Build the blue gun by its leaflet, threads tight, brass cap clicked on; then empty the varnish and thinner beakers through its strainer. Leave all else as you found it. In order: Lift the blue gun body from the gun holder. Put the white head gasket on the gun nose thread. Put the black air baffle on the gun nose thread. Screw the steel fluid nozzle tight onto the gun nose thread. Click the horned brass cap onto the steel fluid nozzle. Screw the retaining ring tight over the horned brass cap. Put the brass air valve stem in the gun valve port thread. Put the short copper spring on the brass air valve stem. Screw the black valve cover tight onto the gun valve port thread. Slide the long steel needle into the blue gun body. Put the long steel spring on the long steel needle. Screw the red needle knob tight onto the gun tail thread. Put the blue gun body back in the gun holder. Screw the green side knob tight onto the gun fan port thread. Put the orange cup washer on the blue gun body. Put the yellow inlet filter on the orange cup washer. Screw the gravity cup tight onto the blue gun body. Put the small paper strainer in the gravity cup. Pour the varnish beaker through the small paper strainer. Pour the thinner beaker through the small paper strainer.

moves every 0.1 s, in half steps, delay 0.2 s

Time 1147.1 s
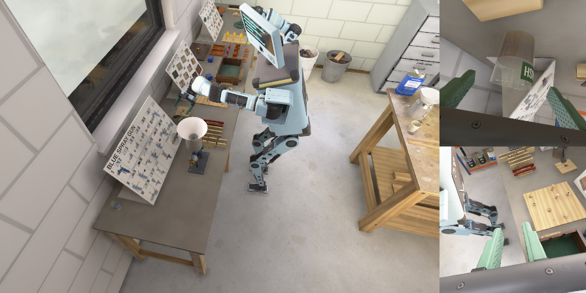C553 R555728659477567429405500530030e638722687 L435797554447560441574500433110e499731526

L486538482e498536492
L482532478
L478524475
L480528474
L478524475
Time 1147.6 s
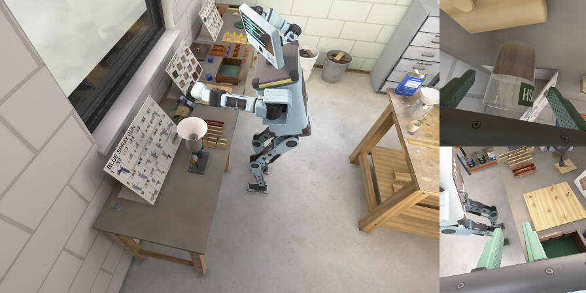C553 R555728659477567429405500530030e637723687 L430806549447560441574500433110e499740524

L480522479
L483518484
L490512489
hold
hold
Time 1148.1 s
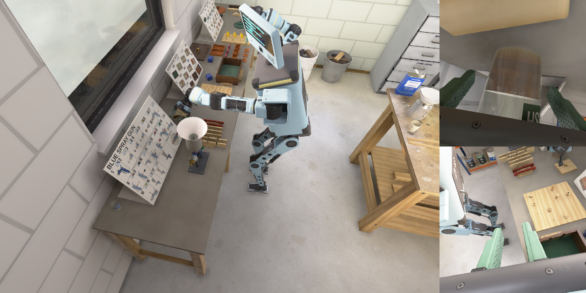C553 R555728659477567429405500530030e637723687 L426811544447561441574500433110e500744523

hold
L500498500500500500494
hold
L500500500500500500494
L501502502500500500494
hold
